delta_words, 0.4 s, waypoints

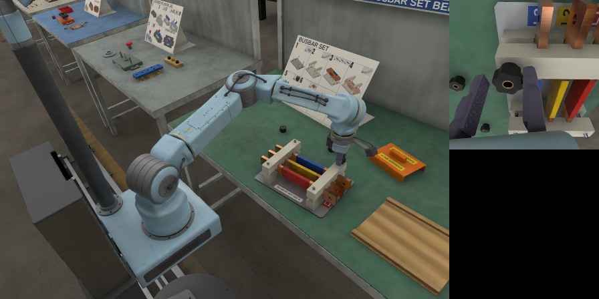R 281 719 765, 0 100 0, -54 0 -84, 40. Camera 824, -8 63 77, 99 12 0

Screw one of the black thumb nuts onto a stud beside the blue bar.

R right 7 up 1 near 4 ccw 28
